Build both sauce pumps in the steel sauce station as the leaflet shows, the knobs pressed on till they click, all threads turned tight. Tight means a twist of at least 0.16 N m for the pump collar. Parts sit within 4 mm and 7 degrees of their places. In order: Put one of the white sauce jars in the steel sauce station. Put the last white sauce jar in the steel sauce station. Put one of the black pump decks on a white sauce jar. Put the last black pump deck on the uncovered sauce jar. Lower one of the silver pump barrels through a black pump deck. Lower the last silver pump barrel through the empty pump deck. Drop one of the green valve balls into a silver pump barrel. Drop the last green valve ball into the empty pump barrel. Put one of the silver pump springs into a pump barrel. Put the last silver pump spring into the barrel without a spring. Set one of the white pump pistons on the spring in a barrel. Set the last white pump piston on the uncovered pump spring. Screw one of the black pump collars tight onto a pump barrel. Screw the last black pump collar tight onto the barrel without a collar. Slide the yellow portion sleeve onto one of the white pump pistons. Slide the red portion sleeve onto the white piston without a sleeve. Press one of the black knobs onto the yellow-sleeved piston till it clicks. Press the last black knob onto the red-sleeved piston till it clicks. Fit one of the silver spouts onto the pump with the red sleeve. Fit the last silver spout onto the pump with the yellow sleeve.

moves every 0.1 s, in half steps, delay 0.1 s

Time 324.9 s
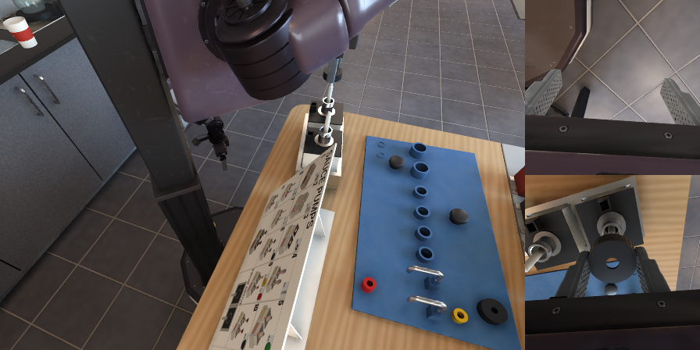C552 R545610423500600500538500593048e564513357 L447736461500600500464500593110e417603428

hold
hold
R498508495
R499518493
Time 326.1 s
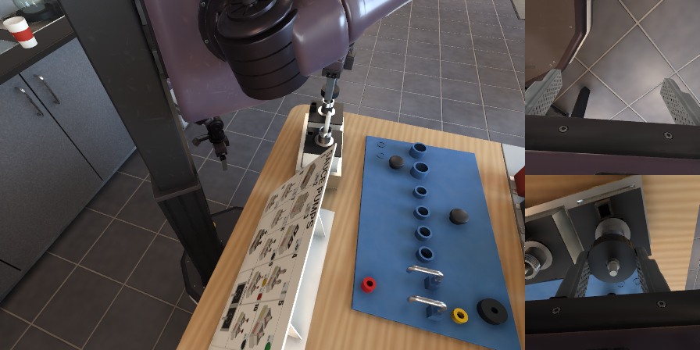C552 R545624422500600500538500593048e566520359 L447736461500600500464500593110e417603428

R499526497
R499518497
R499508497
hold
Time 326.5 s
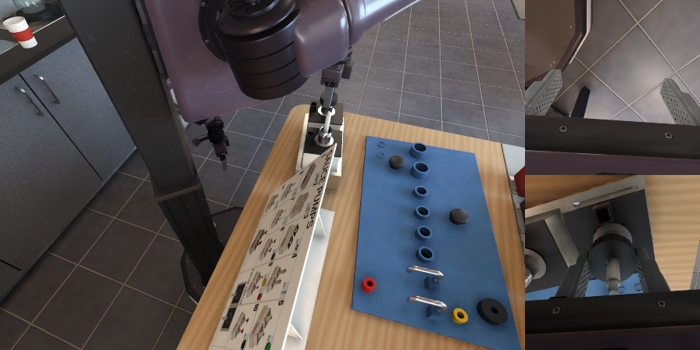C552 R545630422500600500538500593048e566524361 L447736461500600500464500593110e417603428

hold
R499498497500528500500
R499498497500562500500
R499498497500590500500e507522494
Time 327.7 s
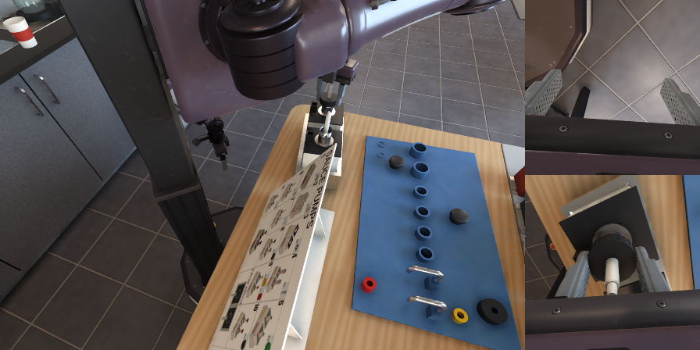C552 R545630422500600500572500430048e569532359 L447736461500600500464500593110e416603427

R500498496500616500500e499502502
R500498496501616498500e500502500
R500498496499616497500e497496505
R499498497498616499500e497498505
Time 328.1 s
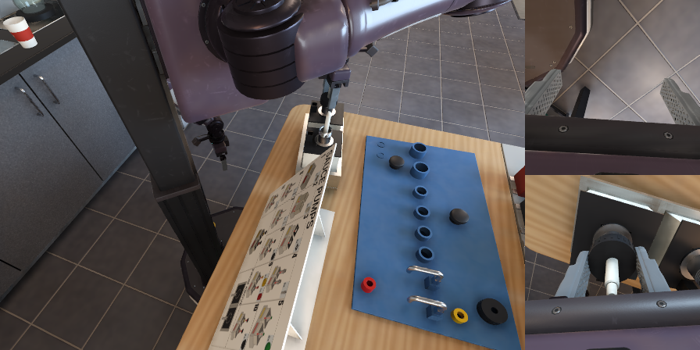C552 R545630422500600500503500400048e569532359 L447736461500600500464500593110e417603427

R499498497500618500500e499500502
R500498496500618500500e499502502
R500498496500616500500e498498504
R500498496500616500500e498502504
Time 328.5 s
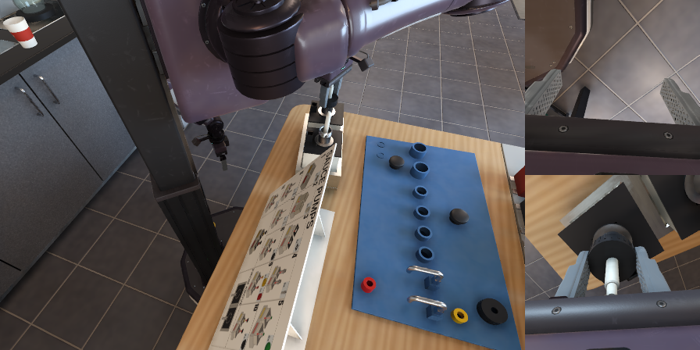C552 R545630422500600500424500435048e569532359 L447736461500600500464500593110e416603427

R499498497500616500500e498500504
R499498497500616500500e499502502
R499498497500614500500e499500502
R499498497500598500500e499498502
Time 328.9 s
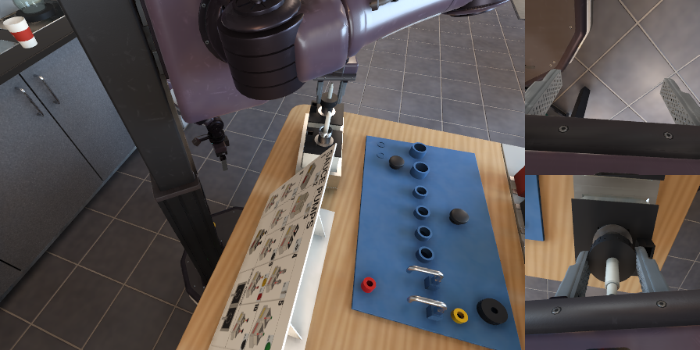C552 R545631422500600500404500527048e569532359 L447736461500600500464500593110e416603427

R499498497500574500500
R499498497500542500500
hold
hold
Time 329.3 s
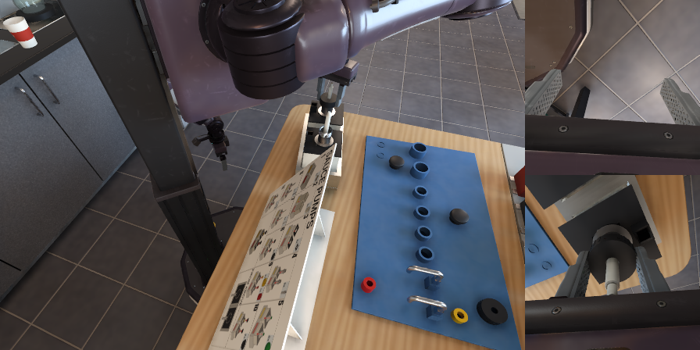C552 R545631422500600500419500559048e569533359 L447736461500600500464500593110e417603427

R497498496500500500512
hold
hold
hold
hold
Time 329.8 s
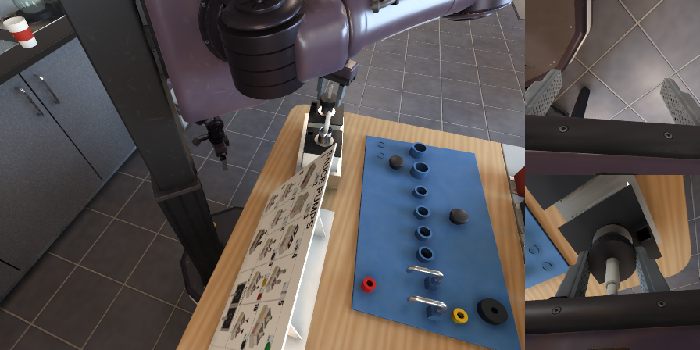C552 R545631422500600500419500559049e569533359 L447736461500600500464500593110e417603427

R499498497
R499498497500496500500
R498498499500472500500
R498500499500440500500
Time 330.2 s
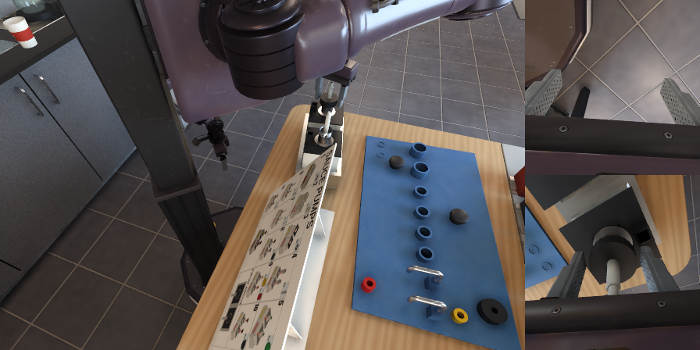C552 R545630422500600499417500556060e569533359 L447736461500600500464500593110e417603427

R498500499500412500500e493474510
R497498496500394500500
R498498499502386501500e489462510
R499498497502384501500
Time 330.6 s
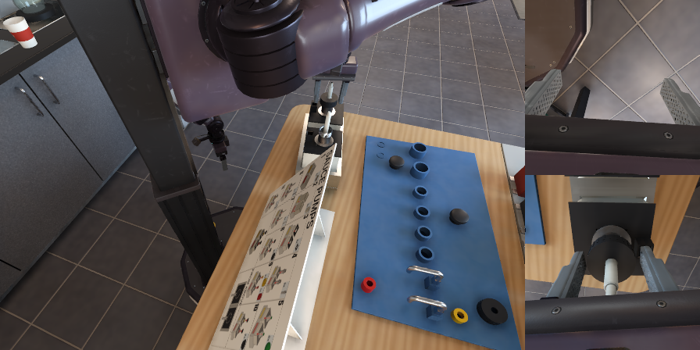C552 R545631422500600499401500489060e567526361 L447736461500600500464500593110e417603428

R499498497500384500500
R499500497500384500500e482464514
R499498497500384500500
R499498497500384500500
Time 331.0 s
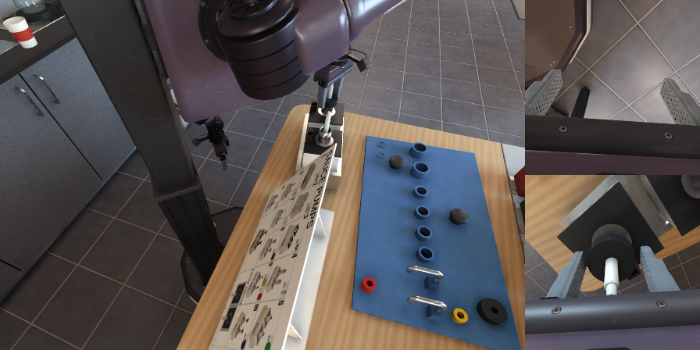C552 R545631422500600499445499416060e563518364 L447736461500600500464500593110e417603427

R499498497502384501500e480466515
R499498497502384501500
R499498497500384500500e474464519
R499500497500384500500
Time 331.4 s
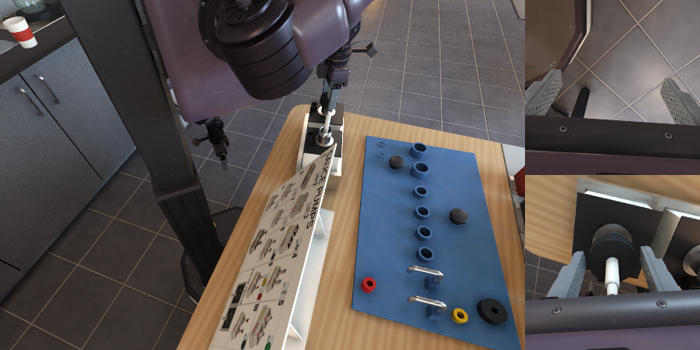C552 R545630422500600500519500402060e559513366 L447736461500600500464500593110e417603428

R499498497502384501500e489486506
R499498497502384501500e502502496
R499498497500384500500e505506498
R499500497500384500500e501502503
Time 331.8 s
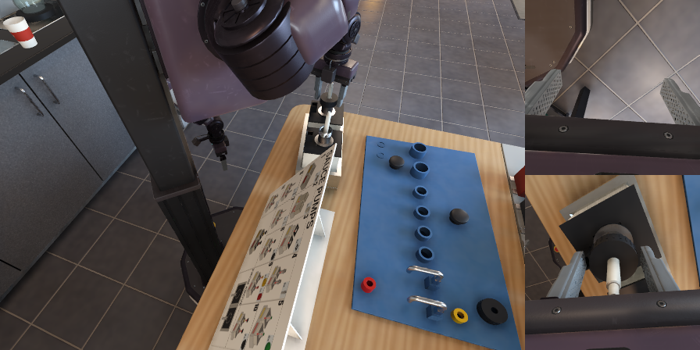C552 R545631422500600500593500463060e557509368 L447736461500600500464500593110e417603427

R498500499502384501500e497498501
R499498497500382500500e501500498
R499498497500384500500e500500500
R499498497500388500500e496496503
